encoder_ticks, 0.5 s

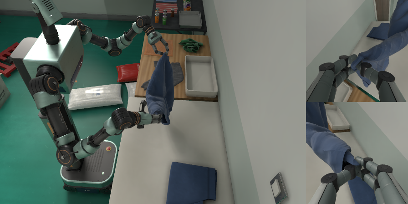R joints 24 40 114 67 -79 44, 589 -254 445, 62 53 -58, 78 -46 41, 0, tips 0 1 143, 12 3 147, -12 -3 144. L joints 33 29 111 62 -88 45, 607 215 481, 60 -58 -55, -80 -45 -40, 0, tips 0 4 146, 12 -7 147, -12 -6 147. Torso joints 832. Base. Camera 602 -953 1336, -4 67 -74, 100 7 1
2324,2497,3347,2812,1147,2550,0,0,1,143,12,3,147,-12,-3,144,2423,2375,3316,2758,1049,2555,0,0,4,146,12,-7,147,-12,-6,147,832,0,0,2048

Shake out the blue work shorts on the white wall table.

2323,2499,3348,2813,1148,2551,0,0,26,125,12,-22,132,-12,-21,133,2423,2376,3317,2759,1050,2556,0,0,-26,124,12,18,132,-12,19,132,832,0,0,2048
